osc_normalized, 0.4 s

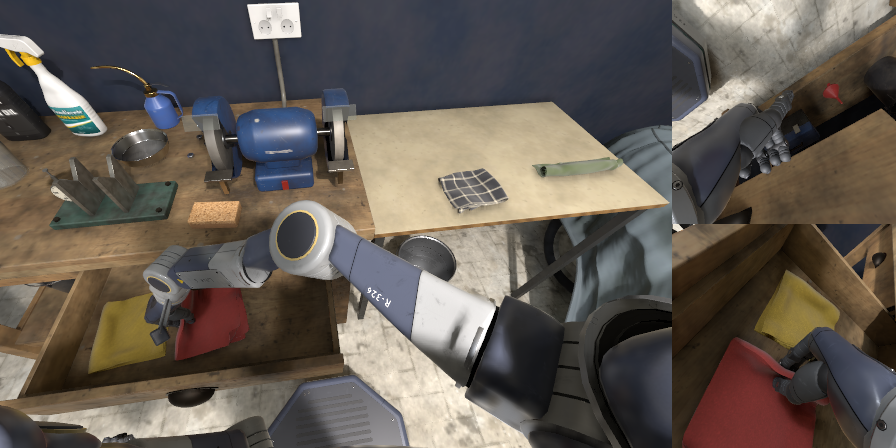R 353 322 742, 1 -19 -98, 0 98 -19, 2, tips 15 36 124, 20 52 126, 4 54 125, -13 53 122, -28 84 111. L 157 435 714, 100 9 1, -1 0 100, 0, tips 64 -96 80, 20 -33 103, 5 -36 101, -8 -31 95, -22 -29 72. Base. Head -8 53. Camera 105 -8 1400, 59 -8 -80, -14 -99 0

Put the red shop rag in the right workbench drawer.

[0.001, 0.025, 0.006, 0.175, 0.001, 0.000, 0.26, -0.006, -0.087, 0.007, 0.001, 0.082, 0.001, 0.000, 0.060, -0.007, 0.004, 0.053, -0.006, 0.007, -0.051, -0.005, 0.000, 0.000, 0.000, 0.000, 0.000, 0.000, 1.00, 0.000, 0.000, 0.000, 0.000, 0.000, 0.000, 0.000, 0.000, 0.000, 0.000, 0.000, 0.000, 0.000, 0.000, 0.000, 0.000, 0.000, 0.000, 0.000, 0.000]
